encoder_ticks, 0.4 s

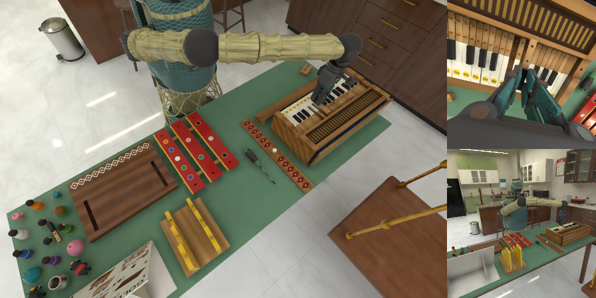R joints 117 -15 75 66 122 86 63, 666 392 190, 1 -6 -100, 21 -98 6, 12. Torso joints 456. Base. Camera 1082 -238 890, -45 20 -87, 42 91 -1
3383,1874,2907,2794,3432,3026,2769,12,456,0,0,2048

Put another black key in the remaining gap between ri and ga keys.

3373,1872,2897,2799,3427,3014,2784,7,456,0,0,2048
